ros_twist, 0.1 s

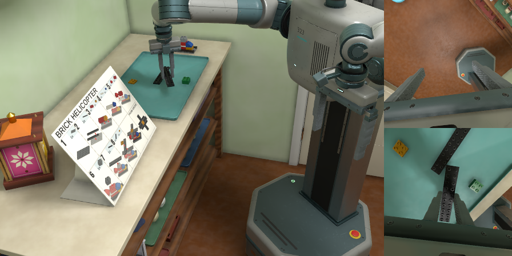R 399 -559 874, 0 0 -100, -95 31 0, 31. L 380 358 1106, 0 0 -100, 0 -100 0, 128. Base. Camera 1078 884 1757, -38 -71 -60, -86 51 -5

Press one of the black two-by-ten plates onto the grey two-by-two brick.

right_twist: {linear: {x: -0.148, y: -0.185, z: 0.022}, angular: {x: 0.02, y: -0.01, z: 0.69}}
right_gripper: {position: 0.000}
left_twist: {linear: {x: 0.000, y: 0.000, z: 0.000}, angular: {x: 0.00, y: 0.00, z: 0.00}}
left_gripper: {position: 0.128}
cmd_vel: {linear: {x: 0.000, y: 0.000}, angular: {z: 0.00}}
